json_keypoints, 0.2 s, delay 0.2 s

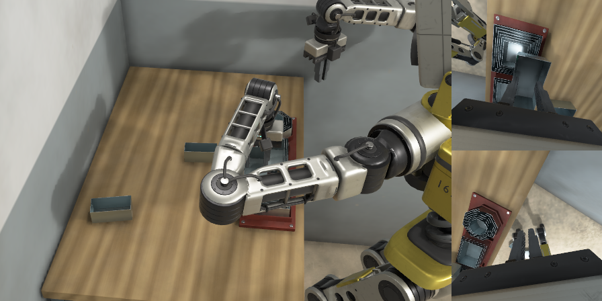R 448 -50 153, 0 0 -100, 0 -100 0, 9. L 314 280 110, 0 1 -100, 67 75 1, 33. Base. Camera -443 925 1065, 59 -43 -68, -58 -81 1
{"right": {"points": [448.2, -50.1, 273.4, 448.3, -35.4, 153.4, 448.4, -64.0, 153.4]}, "left": {"points": [313.6, 279.6, 229.7, 331.4, 300.3, 109.9, 295.8, 260.5, 109.6]}, "base": [0.0, 0.0, 0.000]}

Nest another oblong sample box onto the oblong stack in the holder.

{"right": {"points": [448.0, -50.3, 273.3, 448.1, -35.1, 153.3, 448.2, -64.4, 153.2]}, "left": {"points": [354.9, 198.3, 229.7, 376.5, 221.8, 109.7, 334.1, 174.2, 109.7]}}
